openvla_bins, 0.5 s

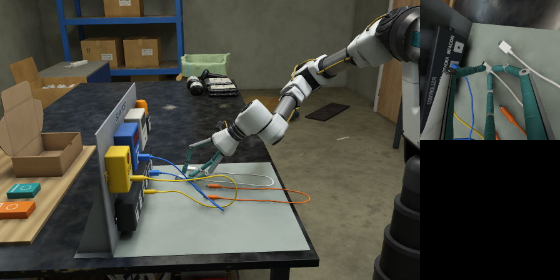R -67 112 1171, -69 63 36, 71 69 14, 17, tips 0 -18 199, 12 6 200, -12 7 199. Camera 541, -2 -93 -36

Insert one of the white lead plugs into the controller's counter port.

127 131 129 128 128 128 25 128 128 128 127 130 129 127 129 129
